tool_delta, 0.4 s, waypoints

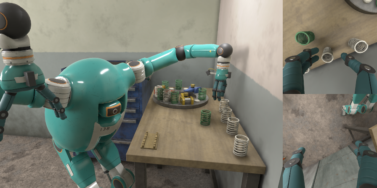R -269 217 452, 0 100 0, 63 0 78, 126, tips 0 -75 146, 12 74 147, -12 74 147. L 405 353 1020, 0 100 1, 64 0 77, 57, tips 0 38 145, 12 -36 146, -12 -36 146. Base. Camera 1287, -1 31 95, 100 2 0

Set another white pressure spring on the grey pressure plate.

R500500500500500500500 L395391527499500525501t500500500i500499500m500500500 B500500500
